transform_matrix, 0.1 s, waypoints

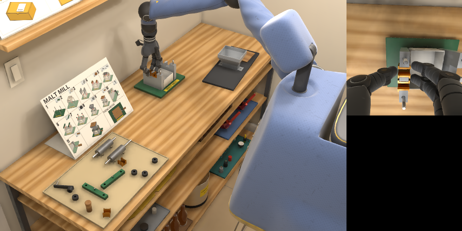R 922 -491 113, 1 -2 -100, -6 -100 2, 28, tips 0 -26 177, 15 24 178, -15 25 179. Base. Camera -146 1031 1297, 41 -67 -63, -85 -53 1
matrix: 0.998 -0.062 0.005 0.922 -0.062 -0.998 -0.023 -0.491 0.006 0.022 -1.000 0.113; gripper: 0.028; thumb: 0.000 -0.026 0.177; index: 0.015 0.024 0.178; middle: -0.015 0.025 0.179
base: 0.000 0.000 0.000

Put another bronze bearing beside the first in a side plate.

matrix: 0.998 -0.062 0.005 0.922 -0.062 -0.998 -0.022 -0.491 0.006 0.022 -1.000 0.113; gripper: 0.033; thumb: 0.000 -0.028 0.177; index: 0.015 0.026 0.178; middle: -0.015 0.028 0.179
base: 0.000 0.001 0.000
